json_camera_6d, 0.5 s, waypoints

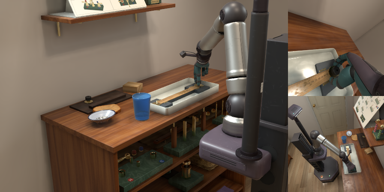R 283 -75 1933, 3 94 33, 3 -33 94, 38, tips 15 20 124, 24 73 125, 7 74 125, -10 40 66, -21 39 60. Base. Camera 642, -3 -94 -34
{"arm": {"position": [0.283, -0.075, 1.933], "rotation": [-0.999, 0.016, 0.038, 0.030, -0.331, 0.943], "gripper": 0.038, "thumb": [0.015, 0.020, 0.124], "index": [0.024, 0.073, 0.125], "middle": [0.007, 0.074, 0.125], "ring": [-0.010, 0.040, 0.066], "little": [-0.021, 0.039, 0.060]}, "base": [0.000, 0.000, 0.000]}

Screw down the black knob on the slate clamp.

{"arm": {"position": [0.285, -0.076, 1.933], "rotation": [-0.749, 0.243, -0.616, -0.662, -0.236, 0.712], "gripper": 0.039, "thumb": [0.015, 0.020, 0.124], "index": [0.024, 0.073, 0.125], "middle": [0.007, 0.074, 0.125], "ring": [-0.010, 0.041, 0.065], "little": [-0.021, 0.039, 0.059]}, "base": [0.000, 0.000, 0.000]}
